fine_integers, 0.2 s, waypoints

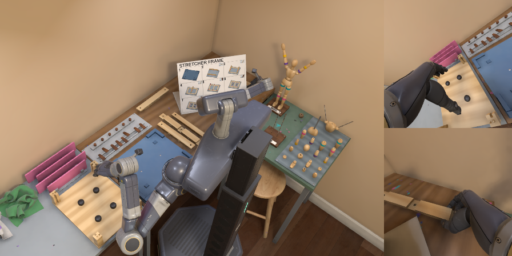R 243 -817 4, 59 3 -81, 2 -100 -2, 17, tips 15 25 124, 14 70 125, 6 44 67, -9 40 59, -21 40 54. L 348 320 203, 0 0 -100, -100 0 0, 96, tips 15 12 123, 21 -106 124, 4 -106 125, -13 -107 122, -28 -104 102. Base. Camera -335 904 1571, 32 -57 -76, -82 -57 9
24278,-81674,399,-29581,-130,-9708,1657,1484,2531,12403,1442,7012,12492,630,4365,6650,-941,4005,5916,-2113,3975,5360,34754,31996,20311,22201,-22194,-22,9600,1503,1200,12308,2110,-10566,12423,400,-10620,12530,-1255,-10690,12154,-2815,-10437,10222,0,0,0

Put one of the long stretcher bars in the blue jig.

24238,-81649,863,-29579,-125,-9705,197,1713,4906,11614,1814,4551,11711,629,4365,6456,-945,4006,5737,-2101,4050,5251,34757,32002,20308,22200,-22193,-18,9600,1503,1200,12308,2110,-10567,12423,400,-10620,12530,-1255,-10691,12154,-2815,-10437,10222,-1,1,-1
